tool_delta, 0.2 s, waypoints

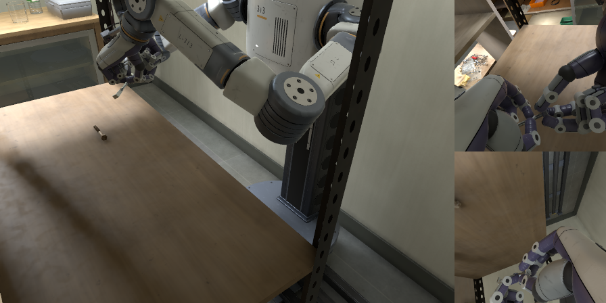R -220 316 777, -11 14 -98, 63 77 4, 2, tips 15 37 124, 24 53 125, 6 55 125, -10 41 57, -21 40 52. L -224 329 747, 9 98 19, 99 -7 -7, 0, tips 18 -39 106, 19 -52 108, 6 -45 63, -10 -42 56, -22 -42 51. Camera 1279, 0 56 83, 100 -1 0

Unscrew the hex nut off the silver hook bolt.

R500499500499500443498t501509497i499496498m499495497r499501499l500500500 L500501500478498498501t502487494i504517484r500501501l501501501
